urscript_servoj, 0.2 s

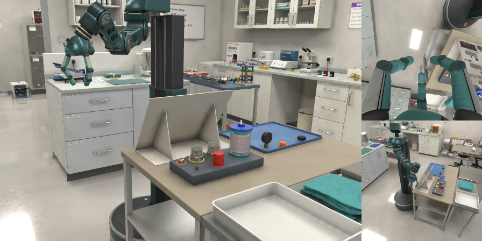R joints -45 74 48 -37 -101 -127, 555 383 337, 0 0 -100, -93 38 0, 42, tips 0 -29 153, 25 15 153, -25 15 152. Torso joints 735. Base. Camera 1012 1504 508, -61 -75 -26, -77 63 1
servoj([-0.7872, 1.2935, 0.8297, -0.6500, -1.7622, -2.2174])
rq_move(183)
set_thumb([0.000, -0.029, 0.153])
set_index([0.025, 0.015, 0.153])
set_middle([-0.025, 0.015, 0.152])
set_torso([0.735])
set_base([0.000, 0.000, 0.0000])

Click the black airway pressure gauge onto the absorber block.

servoj([-0.7880, 1.2949, 0.8244, -0.6503, -1.7596, -2.2146])
rq_move(182)
set_thumb([0.000, -0.029, 0.152])
set_index([0.025, 0.015, 0.152])
set_base([0.005, 0.000, 0.0907])
